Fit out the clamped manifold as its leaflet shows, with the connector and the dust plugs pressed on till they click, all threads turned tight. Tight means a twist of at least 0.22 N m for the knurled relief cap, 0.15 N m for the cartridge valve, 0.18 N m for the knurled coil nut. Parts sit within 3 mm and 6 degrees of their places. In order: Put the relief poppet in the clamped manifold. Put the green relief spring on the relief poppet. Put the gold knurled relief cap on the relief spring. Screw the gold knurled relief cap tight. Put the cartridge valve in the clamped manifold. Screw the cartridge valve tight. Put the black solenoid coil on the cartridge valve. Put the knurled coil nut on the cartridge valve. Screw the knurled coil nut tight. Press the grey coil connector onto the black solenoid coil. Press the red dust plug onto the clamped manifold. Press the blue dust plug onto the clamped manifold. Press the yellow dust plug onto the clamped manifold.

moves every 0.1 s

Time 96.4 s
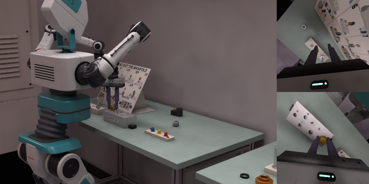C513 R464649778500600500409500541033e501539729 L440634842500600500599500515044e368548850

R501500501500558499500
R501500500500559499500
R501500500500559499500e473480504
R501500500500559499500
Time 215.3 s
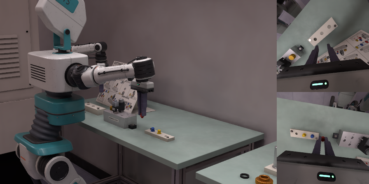C513 R502643729501600499438501578014e504571652 L444634826500600500489500599039e378580859

R463493535
R464494535e509479542
R464493535
R464494535
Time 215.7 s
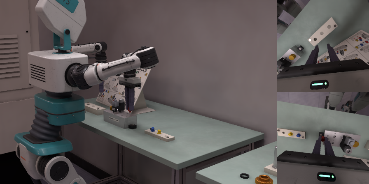C513 R486640744501600499438501578014e508562671 L444634826500600500490500599039e378580859

R466497533
R476507523
R487516513
R496515504
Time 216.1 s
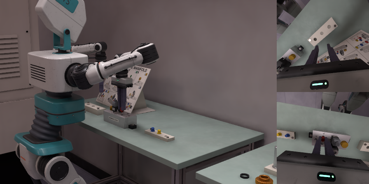C513 R477644753500600499438501578014e509560687 L444634826500600500490500599039e378580859

R499508501
R501503500
hold
R500501500
hold
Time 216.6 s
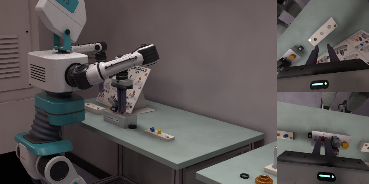C513 R477645753500600500438500578014e510561687 L444634826500600500490500599039e378580859

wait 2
R500501500
R500503500
R500506500
R500507500
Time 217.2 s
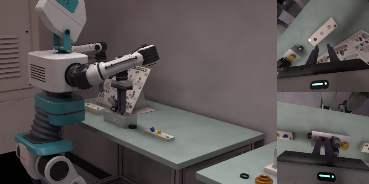C513 R477647753500600500438500578014e510562688 L444634826500600500489500599039e378580859

R500507500e500500502
R500507500e501500500
R500507500e501502501
R500507500e501503501
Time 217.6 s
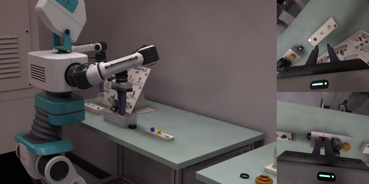C513 R477649753500600500438500578014e510562688 L444634826500600500489500599039e378580859

R500508500e501503501
hold
hold
R500502500
R500498500
